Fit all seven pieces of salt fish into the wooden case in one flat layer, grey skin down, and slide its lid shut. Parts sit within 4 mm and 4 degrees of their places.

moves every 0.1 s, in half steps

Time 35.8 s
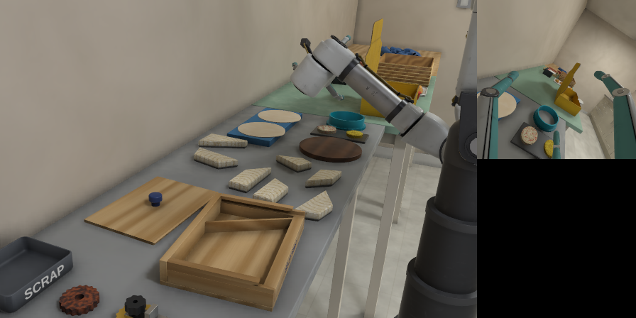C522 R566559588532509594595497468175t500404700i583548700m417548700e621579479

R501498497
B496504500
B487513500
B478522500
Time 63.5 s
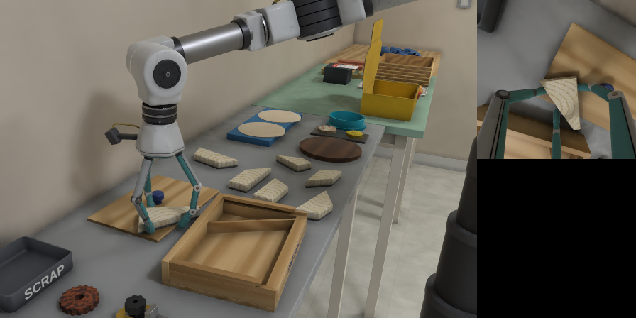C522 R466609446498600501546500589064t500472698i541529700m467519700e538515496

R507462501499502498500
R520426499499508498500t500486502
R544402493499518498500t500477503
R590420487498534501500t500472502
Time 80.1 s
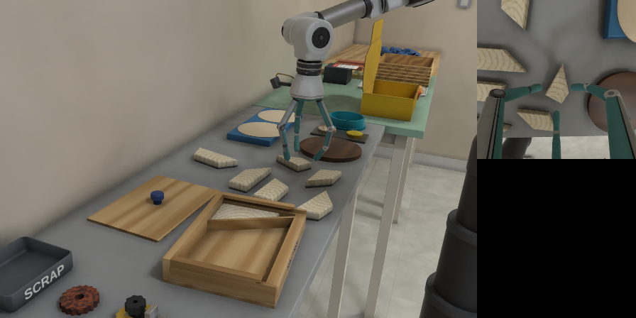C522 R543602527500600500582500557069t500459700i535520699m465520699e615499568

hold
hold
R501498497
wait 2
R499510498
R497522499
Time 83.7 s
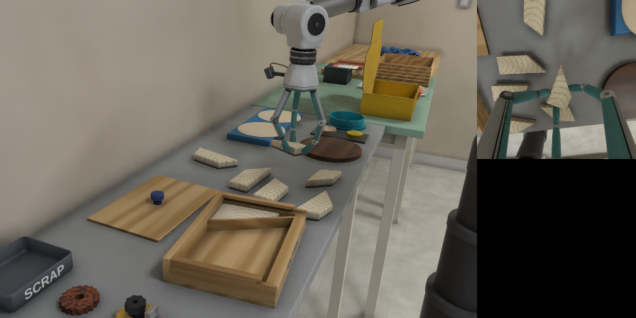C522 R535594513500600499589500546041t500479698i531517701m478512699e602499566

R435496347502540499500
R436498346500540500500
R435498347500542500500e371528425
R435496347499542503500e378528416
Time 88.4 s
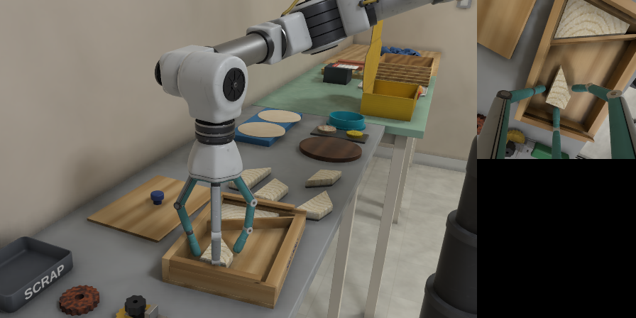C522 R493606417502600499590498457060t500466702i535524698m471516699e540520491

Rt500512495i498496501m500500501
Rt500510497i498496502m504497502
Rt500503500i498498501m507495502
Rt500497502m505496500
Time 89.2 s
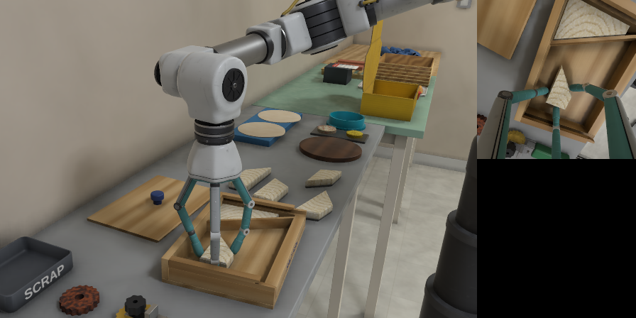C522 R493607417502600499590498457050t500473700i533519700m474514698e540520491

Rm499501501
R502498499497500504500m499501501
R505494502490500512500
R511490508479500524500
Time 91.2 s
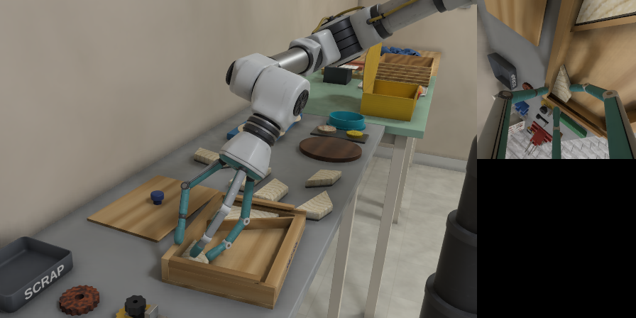C522 R485601413453577458584525452051t500473700i533519700m473515699e559531522

hold
hold
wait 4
R507482501503498501500t500491500i498499500m496503500
R516468505505492502500t500485500i503502500m491505500
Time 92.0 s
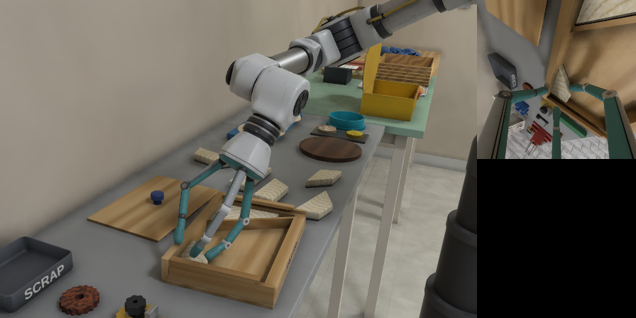C522 R485600413453577458584525452052t500471700i532518700m473516699e559531522

R529462521520476508500t500483500i508505500m487507500
R543468536533456512500
R553478551547438516500m495503500e482412543
R562486558554426517500e479398542
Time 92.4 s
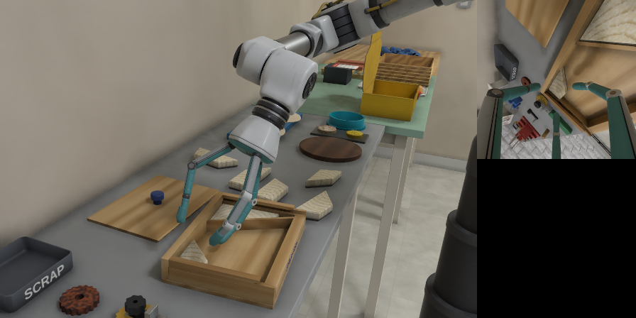C522 R491595418456581461589536473079t500454700i540523700m460523699e557523528

R564490564556418516500
R566490563555416515500
R567492564554414513500
R567492564551412512500e494404528
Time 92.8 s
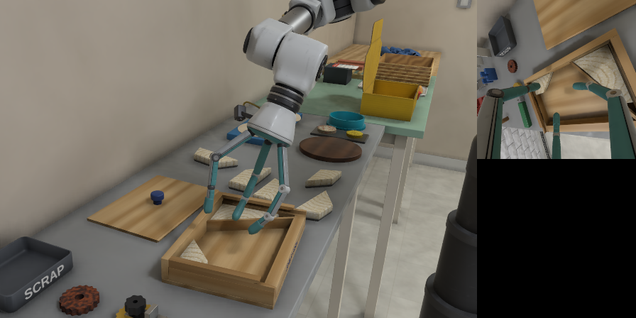C522 R502594429464588468585545527079t500454700i540523700m460523699e555506534

R567492564548410509500
R567492564547408507500
R567492564543406505500
R566494563542406503500
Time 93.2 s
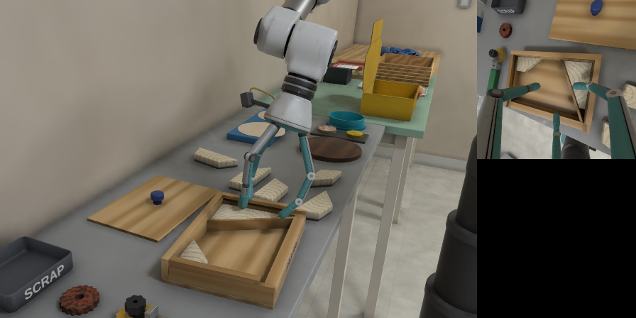C522 R513594441473593476556535575079t500454700i540523700m460523699e555492537

R566494563538404500500e507426514
R566494563538404499500e505428509
R566492563535404498500e509434509
R566492563531402495500e512438510
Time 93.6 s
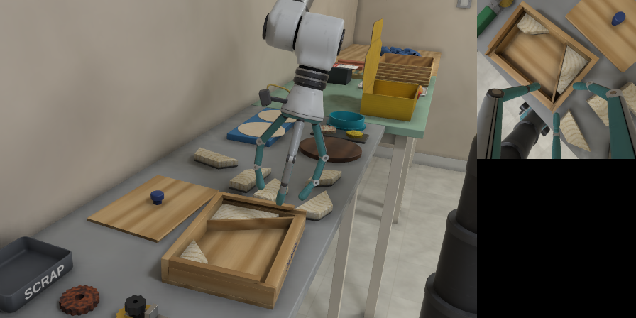C522 R525593452483597485508517598079t500454700i540523700m460523699e555481539

R566492563530402493500e515448512
R564492564527400491500e517452511
R566496563525400487500e517460511
R562498560522404486500e514460511
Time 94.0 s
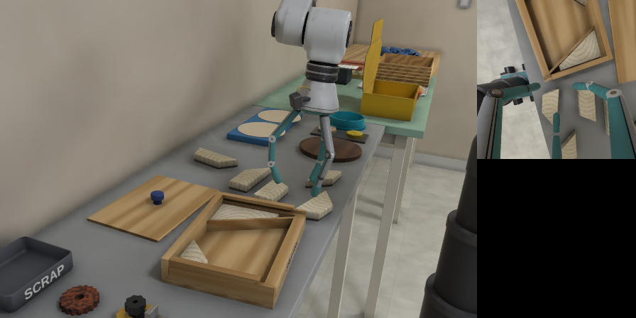C522 R536593463493600494455502589079t500454700i540523700m460523699e558472541

R552522548516422487500
R535544534512444492500e505530511
R520556517506468495500e504556512
R511550508e506560512
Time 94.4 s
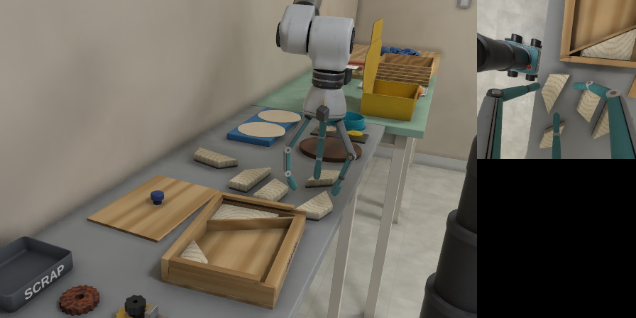C522 R543598471499600500426500567079t500454700i540523700m460523699e558474542

R504532500e504538507
R503518496
R500508496
hold
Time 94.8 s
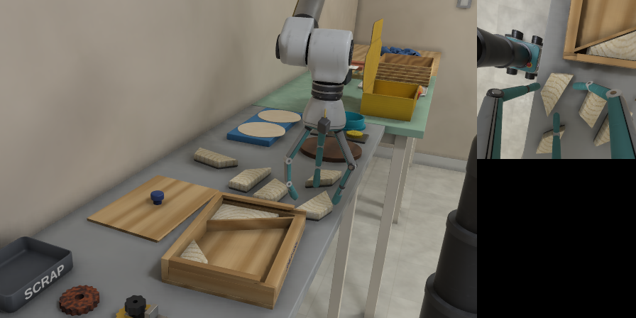C522 R543602471500600500424500565079t500454700i540523700m460523699e558479542

hold
hold
hold
R500510500
R500522500
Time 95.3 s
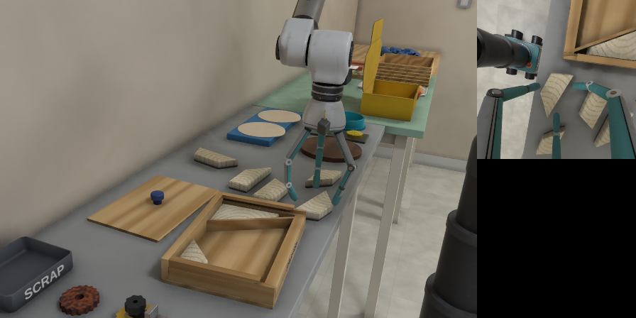C522 R543603471500600500424500565079t500454700i540523700m460523699e558480542

R500530500
R500528500
R502520499
R502512499
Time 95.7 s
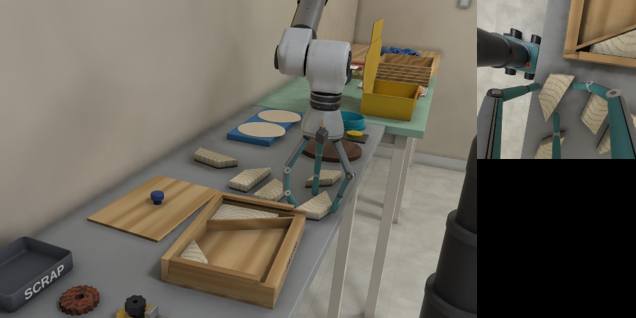C522 R543608471500600500424500565079t500454700i540523700m460523699e558483542

hold
hold
hold
Rt500510500i489494500m511494500
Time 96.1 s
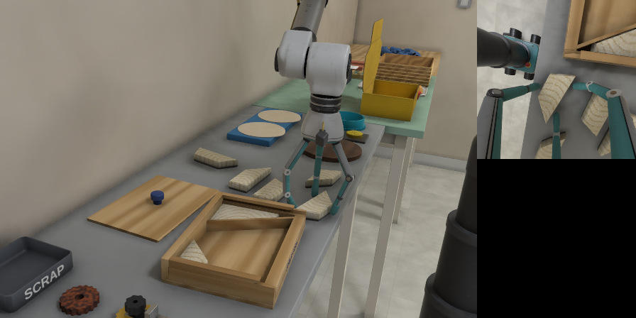C522 R543609472500600500424500565078t500454700i540523700m460523699e558483541

hold
Ri491495500
Rt500506499i495497500m505496500
Rt500509499i494495500m506495500
Rt500511498i493493499m507493499
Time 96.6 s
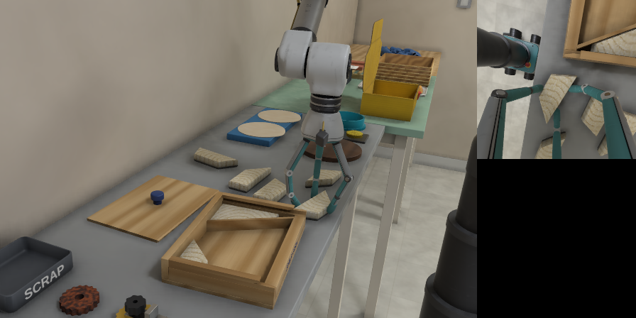C522 R543608472500600500424500565059t500462700i530518700m470518700e558483541

Rt500513498i493492498m508492498
Rt500514498i493491497m508490498
Rt500515497i493490496m508489497
hold
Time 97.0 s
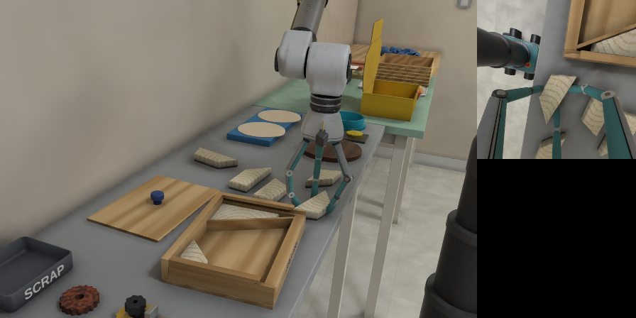C522 R543609472500600500424500565056t500463700i529518699m471517700e558483541

hold
hold
R501478497
R500456496500502500500
R493424490500512500500
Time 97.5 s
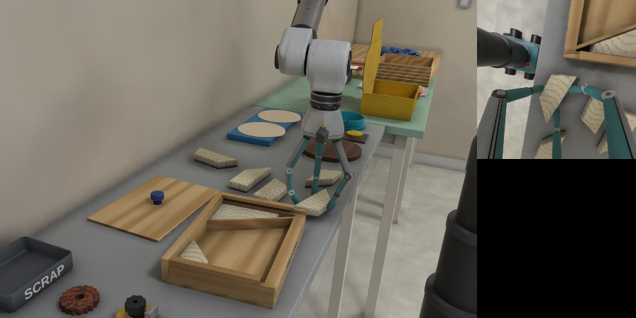C522 R543606472500600500425500566056t500464700i529517699m471517700e558482542

R485408480500528500500e511446508
R472422467500554500500e495464491
R458454454500578500500e478490475
R449480445501594497500e465512462
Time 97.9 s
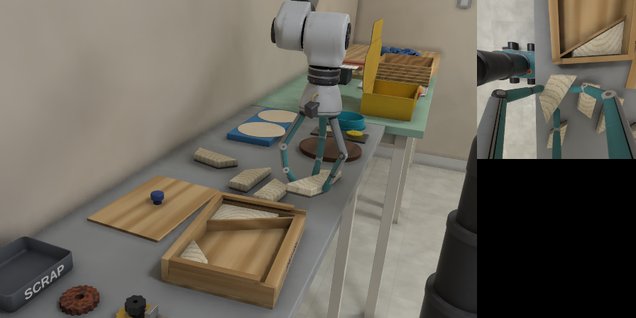C522 R539594468500600500443500582056t500464700i529517699m471517700e558476541

R446494443500602500500e461520459
R445496441500604500500e464522460
R446496440501604502500e463524458
R446500440501604502500e464526456
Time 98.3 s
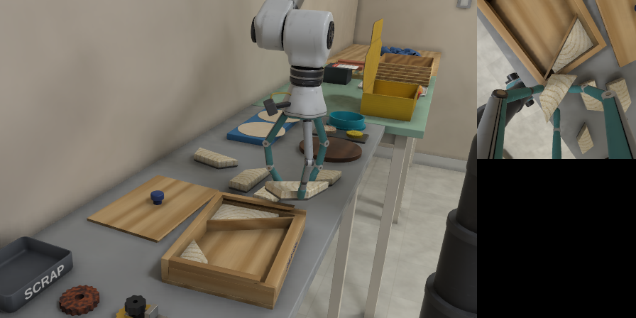C522 R531594459501600500497500600056t500464700i529517699m471517700e551479533

R445498441501604502500e465518455
R445498441499606503500
R446498440501606502500
R446498443501604502500
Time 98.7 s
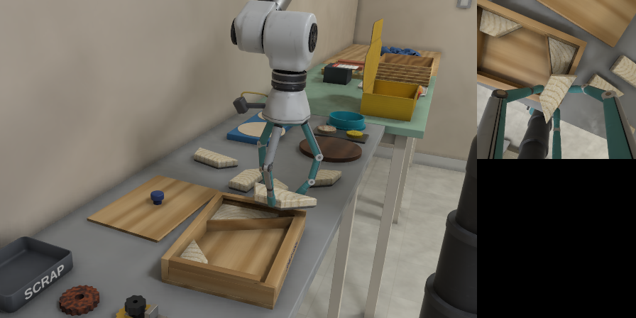C522 R521594450500600501553499585056t500464700i529517699m471517700e545482525

R445498441500604500500
R445498441500604500500
R445496441501606502500
R446498440501606502500e473510444
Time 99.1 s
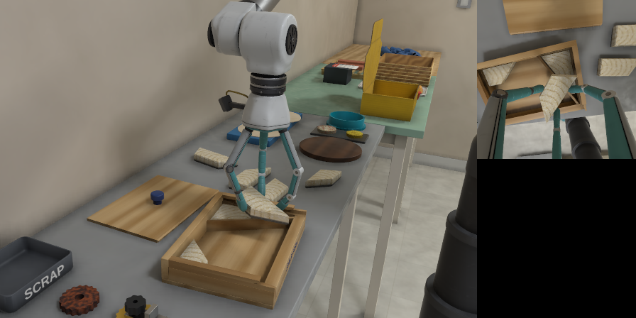C522 R512594440501600501591499542056t500464700i529517699m471517700e540486516

R447498442501604502500
R450498447501596502500
R457498452501584502500
R467504463501562502500
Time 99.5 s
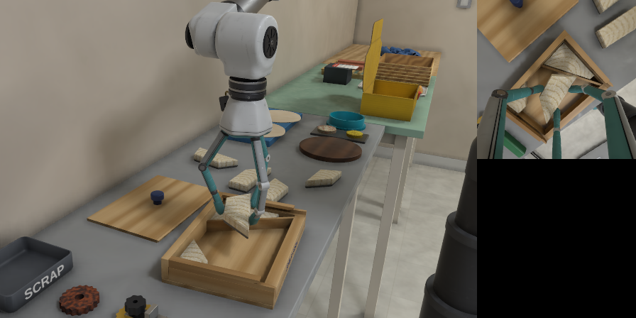C522 R504594432501600501599499488056t500464700i529517699m471517700e536487507

R480510474499542503500
R490510485
R496508493500510500500
R500504496500504500500
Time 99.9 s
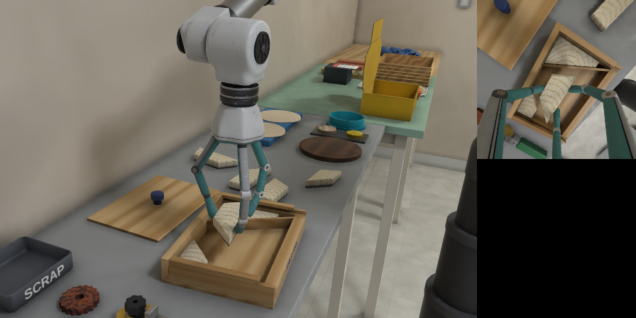C522 R501595429500600500595500470056t500464700i529517699m471517700e535489504

R501502497
hold
hold
hold
hold
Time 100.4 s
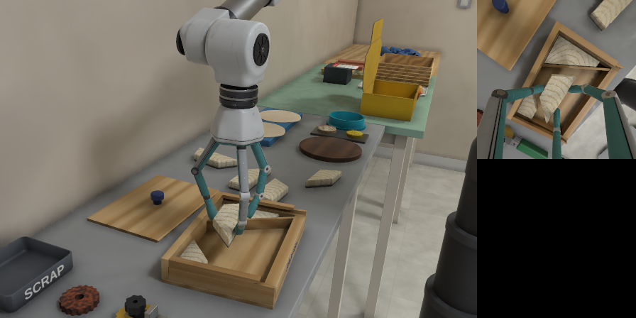C522 R501596429500600500595500469056t500464700i529517699m471517700e535490503

R501514497502500499500
R500528496502502499500
R502540495
R500540496502502499500
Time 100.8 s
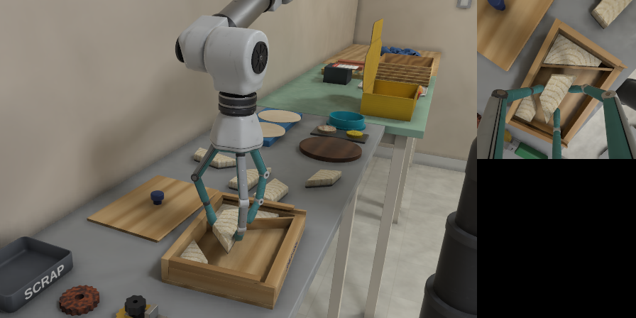C522 R501600429501600501595499469056t500464700i529517699m471517700e535492502

R501536497
R501532497
R501524497
R501514497
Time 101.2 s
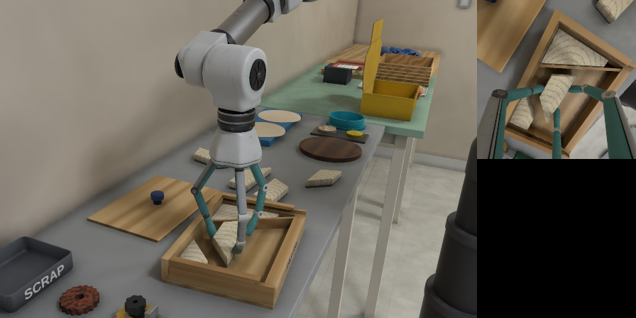C522 R501605429502600501595499468056t500464700i529517699m471517700e535496501

hold
hold
hold
Rt500497500i511507500m491505500
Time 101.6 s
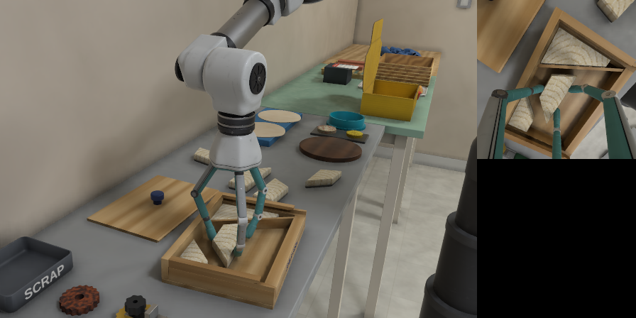C522 R501606429501600501595499468057t500463700i529518699m471518700e535496500

Rt500495500i519511499m484509500
Rt500493500i520511499m480511499
Rt500496500i511506499m490506499
R501500497t500501500i497498501m502498500
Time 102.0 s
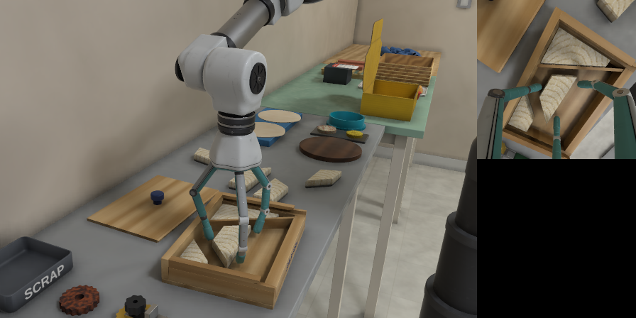C522 R501606429501600501595499468089t500457699i548529698m453528699e535496500

Ri492495502m508495501
Ri492494502
hold
Ri498498500m501499500
hold
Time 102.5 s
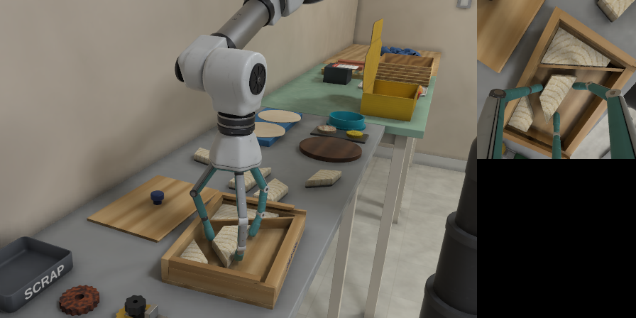C522 R501606429501600501595499468074t500459700i539522700m461523700e535496500

Ri499500500
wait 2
R505496497504500512500
R509494495508500525500
R519490493518500547500
R524490490522500565500
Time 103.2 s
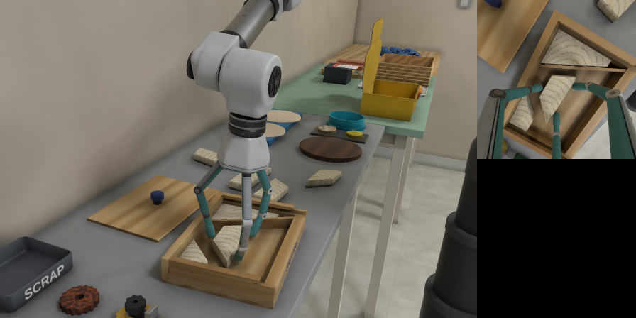C522 R501606429490599506594511468074t500459700i539522700m461523700e534492499

R524490490523498571500e483464432
R515492490521498568500e489508443
R494492496514500549500e497538472
R472492503e502534499
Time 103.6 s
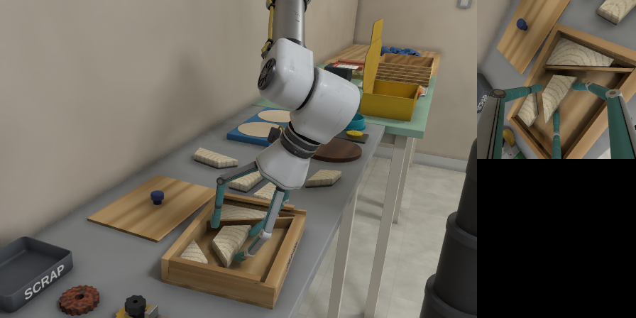C522 R502604428455588517584548473074t500459700i539523700m461523700e532490490

R462494509
R464498509
R474498507
R484498504m501499500
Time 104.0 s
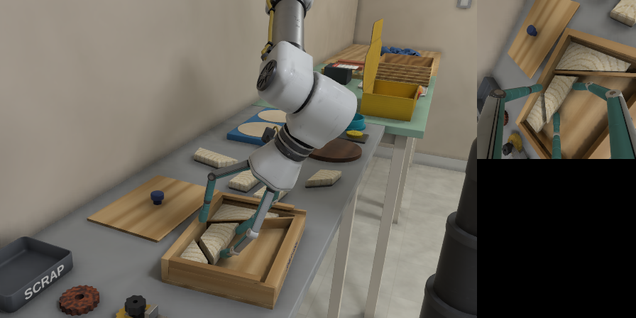C522 R496604430451585518581552473074t500459700i539523700m461523700e532492491

Ri500499500
hold
hold
hold
hold
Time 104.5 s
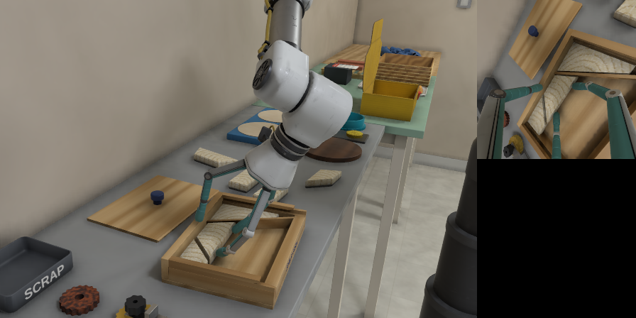C522 R495604430451585518581552473074t500459700i539522700m462522700e532492492

hold
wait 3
R505482497t500496500
R508462498t500494500i501501500m498501500
R509434513503496496500
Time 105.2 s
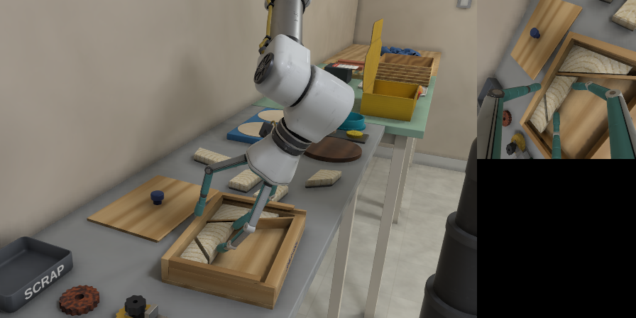C522 R495600431451585518581552473077t500455700i539522700m461522700e532490492

R505418536504488491500
R500432583510474484500e524422591
R496460623514462475500e540424617
R496488653516452469500e555438638
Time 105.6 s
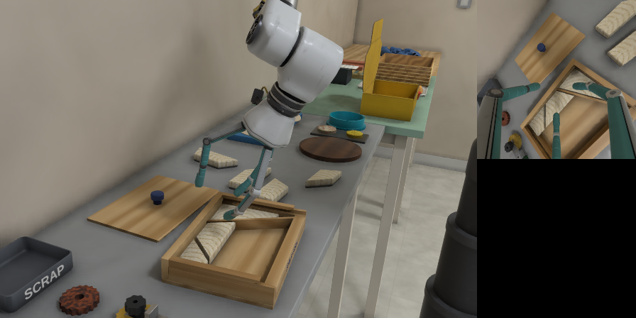C522 R496591444457589516589545489079t500454700i540523700m460523700e535479504

R495498665515448468500e566446637
R494502667512446467500
R496504666510444468500
R494504667509444469500
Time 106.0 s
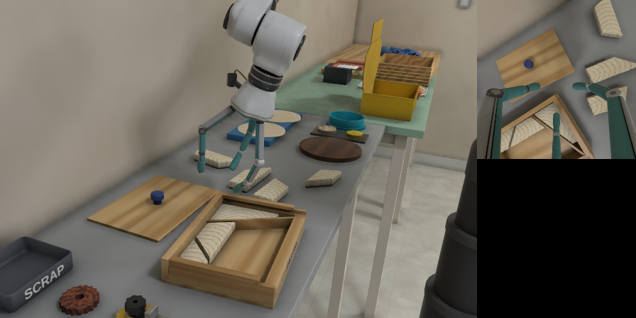C522 R495592471470595511594528519079t500454700i540523700m460523700e546472526

R493504666507442470500
R493506666505440470500
R493506666503440471500
R494506667501440472500e574528574
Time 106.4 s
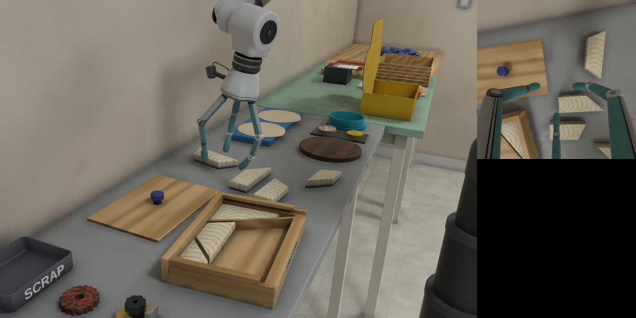C522 R495594498483598506586511549079t500454700i540523700m460523700e560473543

R494506667499440471500
R489506667498440474500
R485508659494444476500
R472518625495456482500
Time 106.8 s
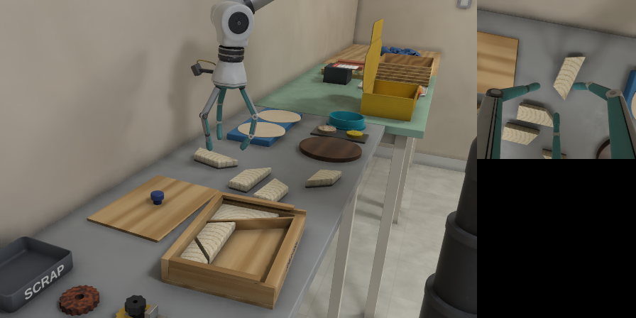C522 R494595525497600501568501574079t500454700i540523700m460523700e569479551

R463528585497472490500
R468534543
R480532517
R493524504
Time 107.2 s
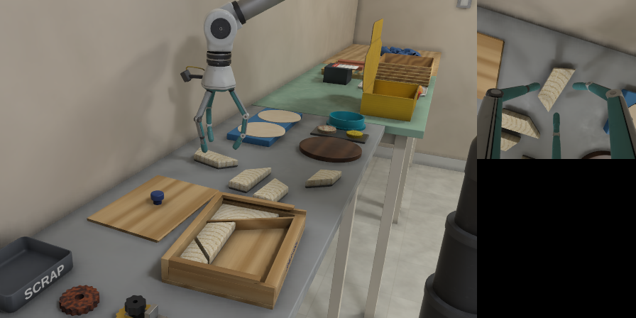C522 R489601533500600500561500579079t500454700i540523700m460523700e567486550

R499516498
hold
hold
hold
hold
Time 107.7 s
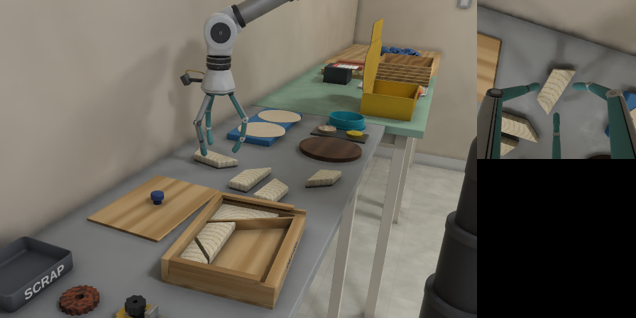C522 R489603533500600500561500579079t500454700i540523700m460523700e567488549

R501512497
R502524499
R501530497
R501528497
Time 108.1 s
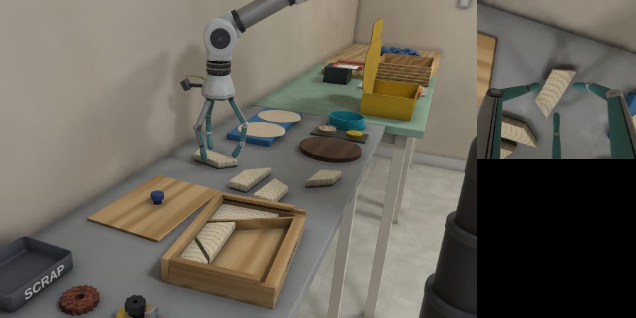C522 R489606534500600500561500579079t500454700i540523700m460523700e566490549

R501520497
R501512497
hold
hold
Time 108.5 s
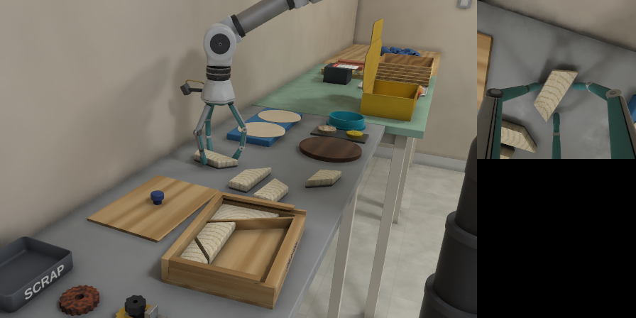C522 R489609534500600500561500579079t500454700i540523700m460523700e566492548

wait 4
R503496496
hold
hold
hold
Rt500508500i489494500m511494500
Ri487493500m513493500
